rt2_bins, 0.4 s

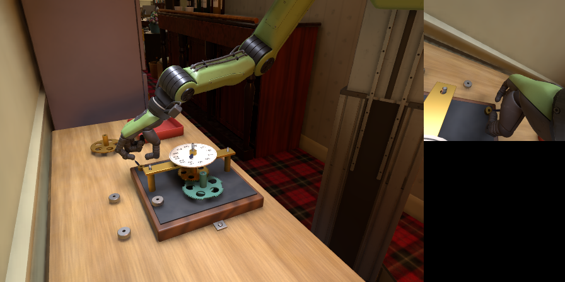R 500 -429 58, 0 0 -100, 68 -73 0, 13, tips 17 26 105, 18 65 106, 6 43 71, -10 41 63. Base. Camera 869 114 430, -69 -57 -44, -64 77 1

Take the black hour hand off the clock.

0 125 134 162 128 128 115 215 128 128 128 128 128 128 128 128 128 128 128 128 128 128 128
